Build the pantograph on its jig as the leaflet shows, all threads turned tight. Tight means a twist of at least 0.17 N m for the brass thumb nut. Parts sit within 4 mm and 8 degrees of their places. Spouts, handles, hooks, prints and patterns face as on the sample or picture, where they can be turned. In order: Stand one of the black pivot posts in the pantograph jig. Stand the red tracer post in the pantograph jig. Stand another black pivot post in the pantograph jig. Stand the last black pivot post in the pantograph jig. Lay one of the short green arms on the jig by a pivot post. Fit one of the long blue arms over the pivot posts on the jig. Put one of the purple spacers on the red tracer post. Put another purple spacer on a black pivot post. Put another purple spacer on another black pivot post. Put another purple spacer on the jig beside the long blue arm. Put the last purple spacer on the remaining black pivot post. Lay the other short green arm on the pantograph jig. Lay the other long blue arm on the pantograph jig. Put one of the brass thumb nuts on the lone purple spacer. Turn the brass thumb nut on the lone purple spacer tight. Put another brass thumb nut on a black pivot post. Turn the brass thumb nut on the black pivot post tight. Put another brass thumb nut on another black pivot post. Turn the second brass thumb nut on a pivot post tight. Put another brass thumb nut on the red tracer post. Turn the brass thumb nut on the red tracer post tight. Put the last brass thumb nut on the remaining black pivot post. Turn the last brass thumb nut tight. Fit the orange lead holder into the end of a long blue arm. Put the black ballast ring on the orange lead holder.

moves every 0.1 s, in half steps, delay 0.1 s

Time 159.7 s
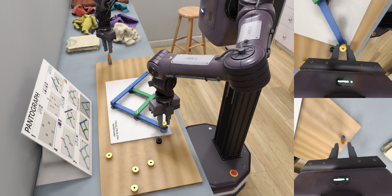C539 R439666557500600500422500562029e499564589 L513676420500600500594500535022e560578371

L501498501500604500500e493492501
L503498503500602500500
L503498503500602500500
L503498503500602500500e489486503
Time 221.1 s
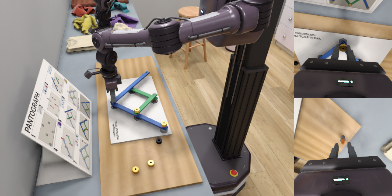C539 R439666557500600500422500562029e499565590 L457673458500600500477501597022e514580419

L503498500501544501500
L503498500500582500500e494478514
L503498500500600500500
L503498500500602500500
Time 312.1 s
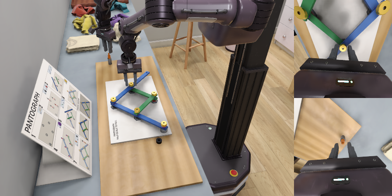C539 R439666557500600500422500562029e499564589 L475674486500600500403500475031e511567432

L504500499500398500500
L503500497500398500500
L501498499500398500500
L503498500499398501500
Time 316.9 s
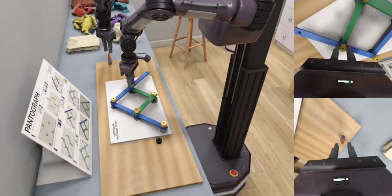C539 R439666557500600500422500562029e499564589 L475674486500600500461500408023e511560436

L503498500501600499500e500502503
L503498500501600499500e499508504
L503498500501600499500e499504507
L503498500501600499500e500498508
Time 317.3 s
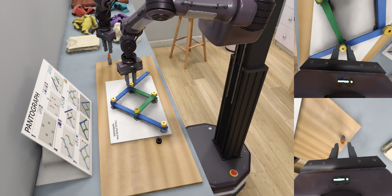C539 R439666557500600500422500562029e499564589 L475674486500600500408500461023e511560436

L503498500500602500500e500502506
L503498500500596500500e500500506
L503498500500560500500
hold
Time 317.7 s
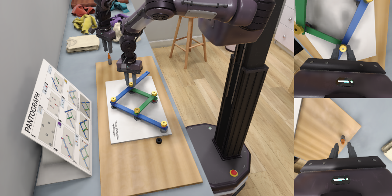C539 R439666557500600500422500562029e499564589 L475674486500600500405500533023e511559437

hold
L503498500500504500500
hold
R503508500
R503520500
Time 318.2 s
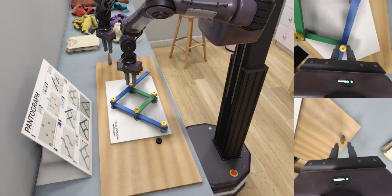C539 R439666557500600500422500562029e499564589 L475674486500600500409500541022e511559437

R504530499
R503534497
R501528499
R503518500
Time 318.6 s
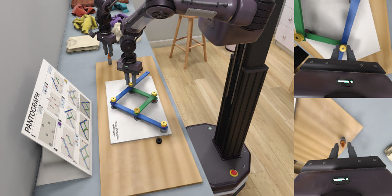C539 R439673557500600500422500562029e498567588 L475674486500600500409500541022e511559437

R504508499
hold
hold
R503496500500500500471 L503498500500500500514
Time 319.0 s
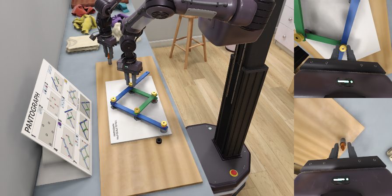C539 R439675557500600500422500562029e498569587 L475674486500600500409500541022e511559437

hold
hold
hold
L503500497500500500500
L501500496
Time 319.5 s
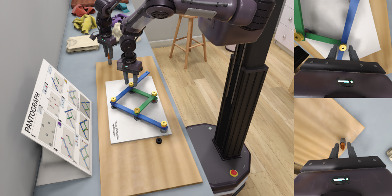C539 R439675558500600500422500562020e498569587 L476674487500600500409500542036e511559438

R503498497
hold
hold
hold
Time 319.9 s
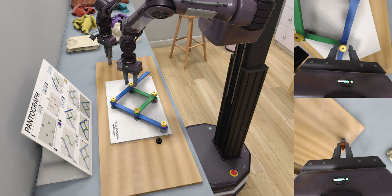C539 R439675557500600500422500562014e498569587 L475674486500600500409500542036e511559437

hold
hold
L503498497
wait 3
L503498497500460500500
L503498497500418500500
L503500497500404500500
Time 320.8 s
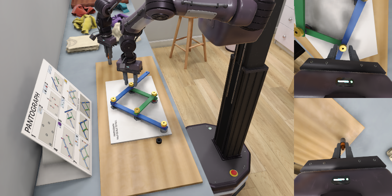C539 R439675557500600500422500562014e498569587 L475674486500600500402500521036e511560436

L501500499500404500500
L503498500500404500500
L503498500500404500500
L504500499500402500500
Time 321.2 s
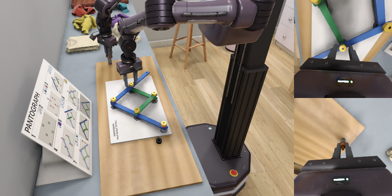C539 R439675557500600500422500562014e498569587 L476674486500600500413500450036e511567432

L503500497500402500500
L501498499500404500500
L501498499499404501500
L504498499499404501500
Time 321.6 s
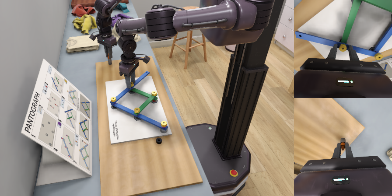C539 R439675557500600500422500562014e498569587 L475674486500600500479500402036e512575429

L504496499500410500500e500506503
L503480494500446500500
L504462487500480500500e499464493
L516460465500484500500e506456469
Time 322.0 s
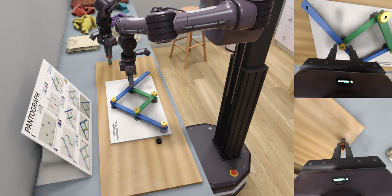C539 R439675557500600500422500562014e498568587 L476671486500600500522500402036e512575428

L525466442500476500500e513470442
L530480431500468500500e519486431
L532490427500466500500e523486435
L532496427500466500500e526482441
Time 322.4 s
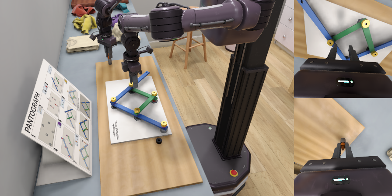C539 R439675557500600500422500562014e498569587 L481665473500600500541500409036e515568416

L532498427500464500500e530490440
L531498428500464500500e533496440
L531498425500466500500e537504441
L533500425500466500500e542508442
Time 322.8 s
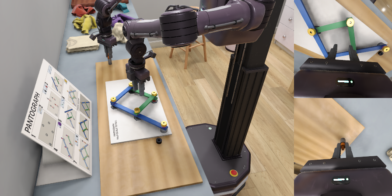C539 R439675557500600500422500562014e498569587 L487665457500600500564500423036e522565401

L532500427500466500500e543502447
L531498428500464500500e546502450
L529500427500464500500e549506452
L532500427499466499500e553504451
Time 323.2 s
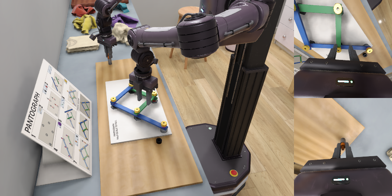C539 R439675557500600500422500562014e498569587 L494665441499600500583500444036e533566388

L532498427500466500500e556502457
L532500427500466500500
L531500428500466500500
L531504428500464500500
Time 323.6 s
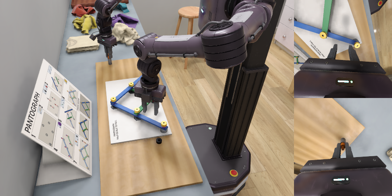C539 R439675557500600500422500562014e498569587 L501665423500600500596500471036e550567375

L531512428500464500500
L528526437500470500500
L523538447499474499500
L515542466499484499500
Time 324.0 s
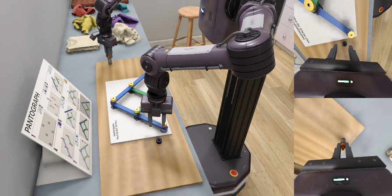C539 R439675557500600500422500562014e498569587 L506669410500600500600500492036e560569371

L507538485
L504522496
hold
hold
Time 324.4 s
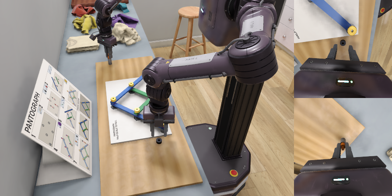C539 R439675557500600500422500562014e498569587 L507676407500600500600500497036e562572370

hold
hold
L501498501
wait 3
R501480499
R501456499
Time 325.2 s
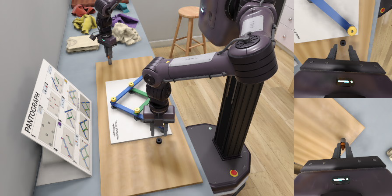C539 R439675557500600500422500562014e498569587 L507676407500600500600500497036e561572370

R504430499
R509412494e510456510
R524410482
R544420468500498500500
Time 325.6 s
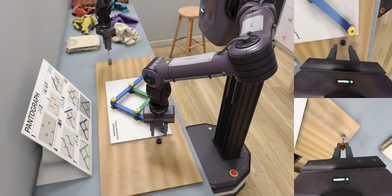C539 R441657555499600499422500562014e501559591 L507676407500600500600500497036e561571370

R563444455501496499500
R576470446501496499500
R583488439500496500500
R583496436499496499500e500494497
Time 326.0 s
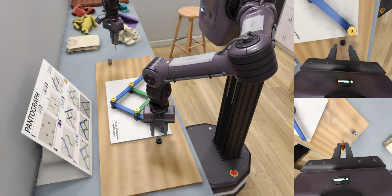C539 R456648544499600500420499560014e505556596 L507676407500600500600500497036e561572370

R583500439499496499500
R583500436499496499500
R584500437500496500500
R583500439500496500500
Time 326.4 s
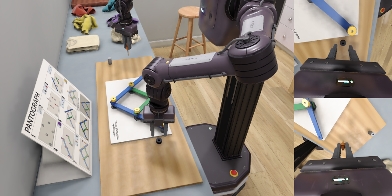C539 R472649531499600500418499558014e504556594 L507676407500600500600500497036e561572370

R580508439499496499500e478498463
R578518440499496499500
R564540451500496500500
R548558467
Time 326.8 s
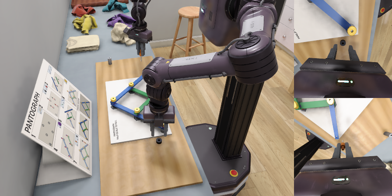C539 R489652518499600500417499555014e499556587 L507676407500600500600500497036e561572370

R526554483499498499500
R510540496
R503522503
hold
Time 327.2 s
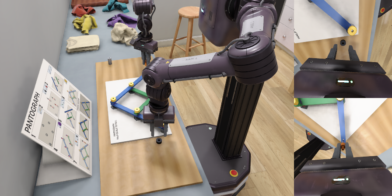C539 R494663514500600500416500554014e495562581 L507676407500600500600500497036e561572370

hold
hold
hold
hold
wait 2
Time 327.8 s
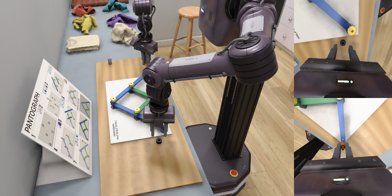C539 R494663514500600500416500554014e495563581 L507676407500600500600500497036e561572370

R501500504
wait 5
R501498501
hold
hold
R503500500
R504502501
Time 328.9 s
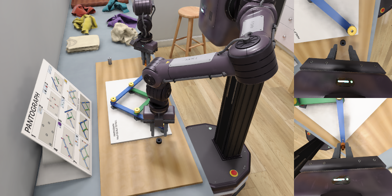C539 R494663514500600500416500554014e495563581 L507676407500600500600500497036e561572370

R504506501
R503510503
R501510501
R501510501
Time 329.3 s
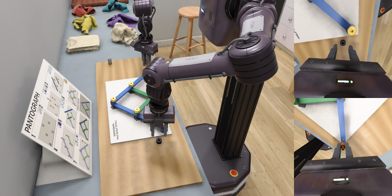C539 R494665514500600500416500554014e495564581 L507676407500600500600500497036e561572370

R501510501
R501510501
R503510503e497500491
R503510503
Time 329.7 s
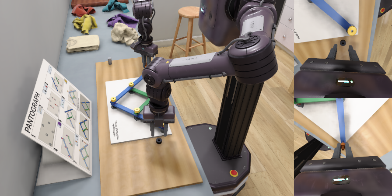C539 R494667514500600500416500554014e495565580 L507676407500600500600500497036e561572370

R501510501
R501510501
R501510501
R501510501
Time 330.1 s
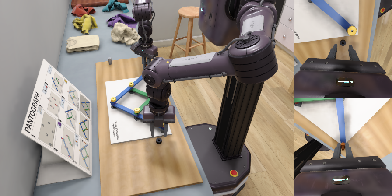C539 R494670514500600500416500554014e494566580 L507676407500600500600500497036e561572370

R501510501
R501510501
R503510503
R503510503
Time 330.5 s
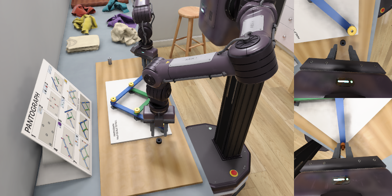C539 R494672514500600500416500554014e494567579 L507676407500600500600500497036e561572370

R501510501
hold
hold
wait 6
L501510501
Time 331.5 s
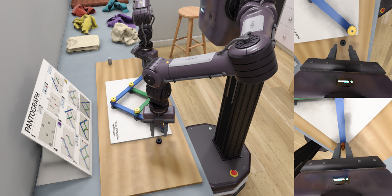C539 R494674514500600500416500554014e494568579 L507676407500600500600500497036e561572370

L501522501
L501532501
L501536501
L501532501
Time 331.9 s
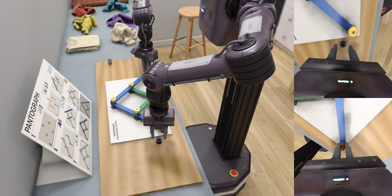C539 R494674514500600500416500554014e494568579 L507680407500600500600500497036e560573371

L504522501
L503510503
hold
hold
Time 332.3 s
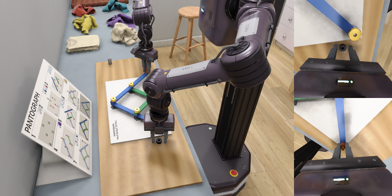C539 R494674514500600500416500554014e494568579 L508686407500600500600500497036e558575371

R501500501500500500515 L500498500500500500463
hold
L501498501
hold
hold
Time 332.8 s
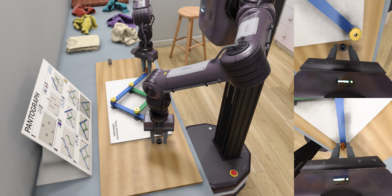C539 R494674514500600500416500554028e494568579 L507686407500600500600500497031e558576371

hold
hold
hold
R501480501 L501476501
R500456506 L501452504
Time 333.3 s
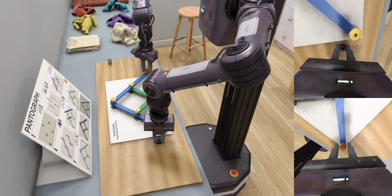C539 R494674514500600500416500554029e494567579 L508686407501600500600499497020e559575371

R494434514 L501426513
R487422530 L500408523500498500500
R471432553 L497410545500492500500
R457452573e540474561 L492424569500484500500e462470515
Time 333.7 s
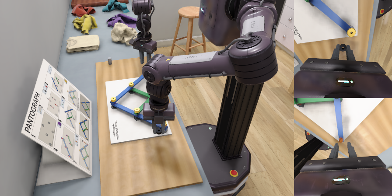C539 R492661517500600500416500554029e497562585 L507671409500600500600500497020e562571370

R448476584e542486560 L488450590499480499500
R445492587e540498556 L487476605499478499500e416480540
R445500590e538504547 L489494609500478500500e410484551
R447500588e535504539 L490500607500478500500e412492558
